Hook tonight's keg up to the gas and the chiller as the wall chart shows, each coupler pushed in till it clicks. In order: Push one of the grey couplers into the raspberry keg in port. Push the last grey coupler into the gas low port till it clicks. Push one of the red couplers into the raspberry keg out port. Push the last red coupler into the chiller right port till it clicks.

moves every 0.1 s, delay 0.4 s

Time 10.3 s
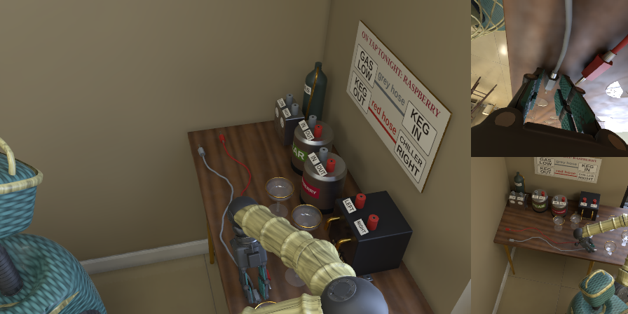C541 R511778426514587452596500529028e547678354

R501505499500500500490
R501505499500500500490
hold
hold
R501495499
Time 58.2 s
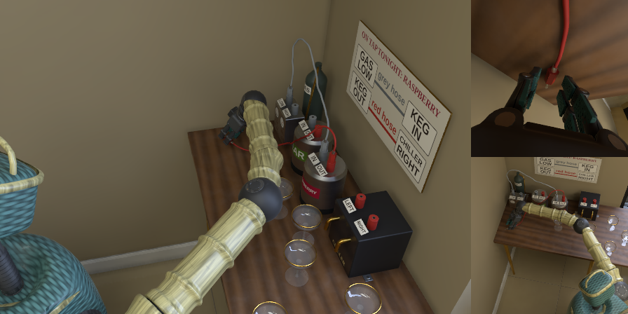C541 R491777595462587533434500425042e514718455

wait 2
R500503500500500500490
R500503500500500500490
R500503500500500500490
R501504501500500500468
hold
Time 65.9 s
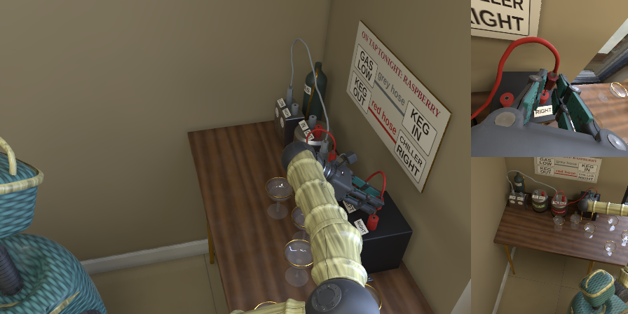C541 R586718454585551487485500401020e539665343

R499505500
R500505500
R500503500
hold
R500500500500500499500
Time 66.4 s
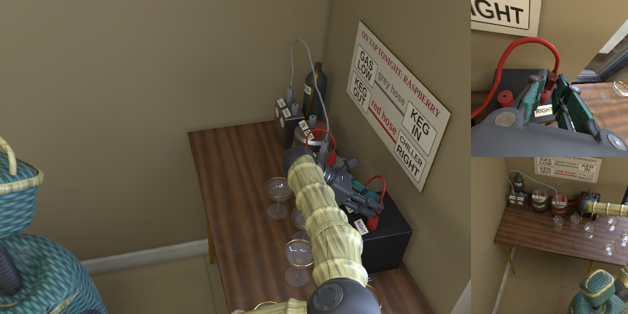C541 R586722454585551487485500401020e539666344

hold
hold
R500504500
R500508500
R500511500e504506502
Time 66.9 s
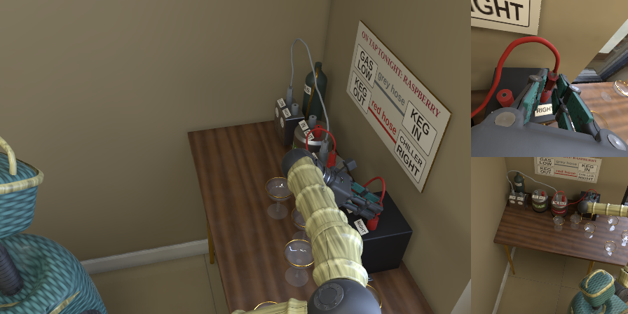C541 R586723454585551487485500401020e540666344

R501513500
R501513500
R501515500
R502517500
R502515500
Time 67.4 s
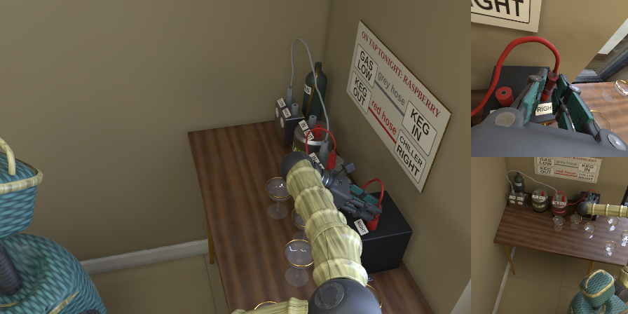C541 R585725454586550487485500401020e541667345

R501513500
R502515500
R502514499
hold
hold
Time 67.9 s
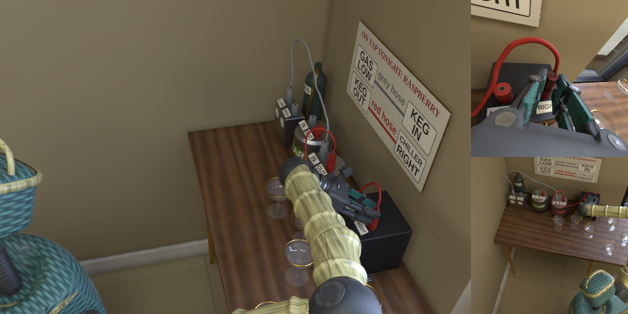C541 R585729454587548487485501401021e541668346

R502509500
R502506500
R502502500
R502498499
R502497499
hold
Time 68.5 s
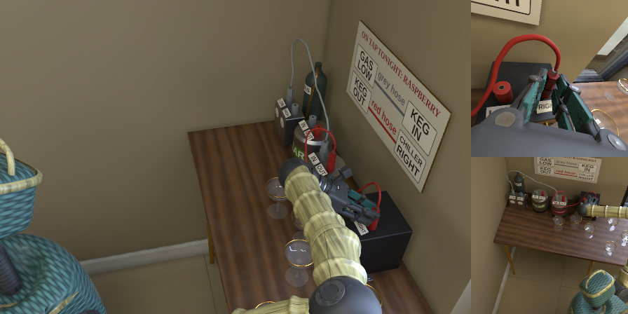C541 R585729454586549487485500401020e541668346

R501497500
hold
R501497500500500500521
hold
hold
hold
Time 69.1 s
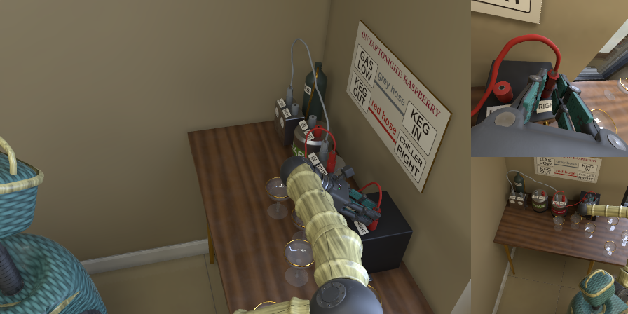C541 R585729454585551487485500401021e541667345

hold
hold
R492500501e501501502
R483500503e499499504
R473499505e496494508
R465497506e494490512
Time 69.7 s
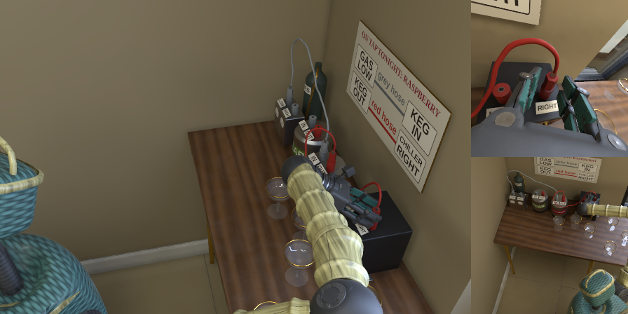C541 R586728454585551487485500401042e541667345

R460493506e493487513
R459489506e491486513
R461483506e489484512
R464480506e488484510
R473483504e490487508
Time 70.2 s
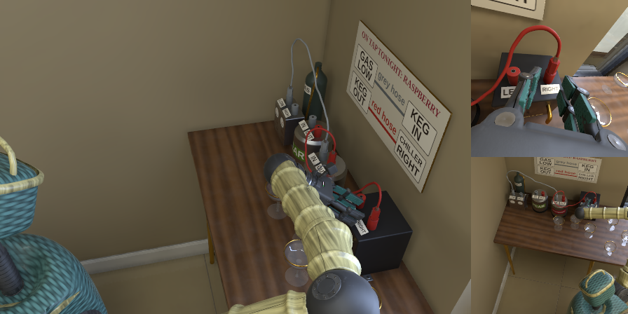C541 R571727457585551487485500401042e539664349

R482488503e493491506
R492494502
hold
hold
hold
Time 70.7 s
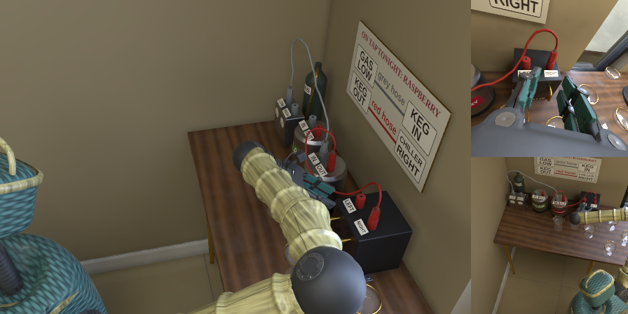C541 R554719459585551487485500401042e533656353

R499499500
hold
hold
hold
hold
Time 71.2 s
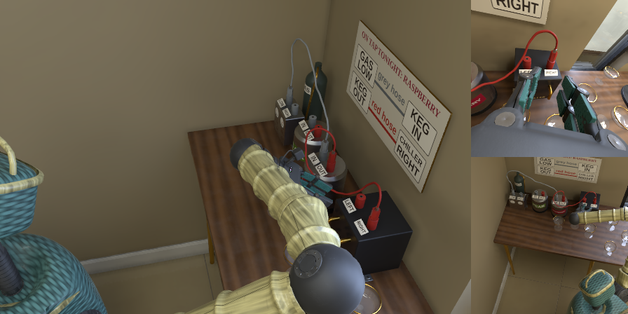C541 R554718459585551487485500401042e533656354

hold
hold
hold
hold
hold
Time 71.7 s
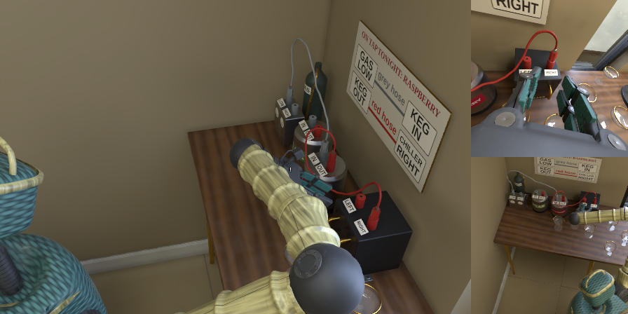C541 R554718459585551487485500401042e533656354

done
